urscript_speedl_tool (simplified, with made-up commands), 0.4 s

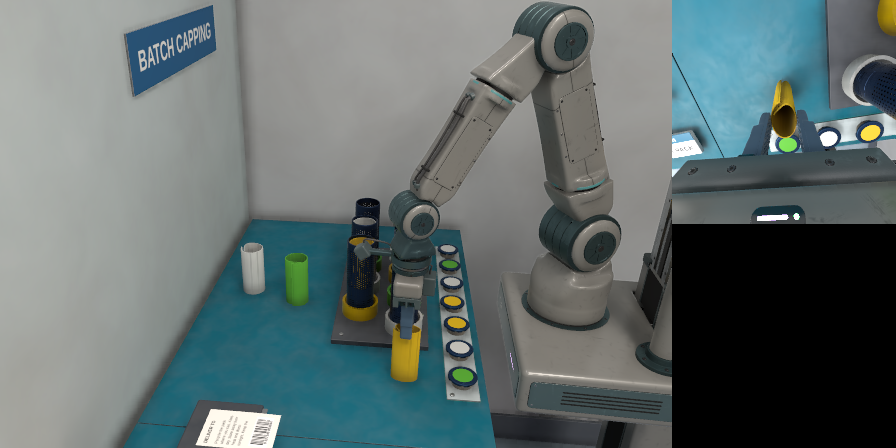R 133 640 911, 1 100 0, 20 0 98, 30. Base. Camera 756, 0 43 90, 100 0 0

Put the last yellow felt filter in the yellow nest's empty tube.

speedl(in_tool([-0.002, 0.001, -0.155, -0.01, -0.04, 0.00]), a=5)
rq_move(196)
set_base([0.000, 0.000, 0.000])
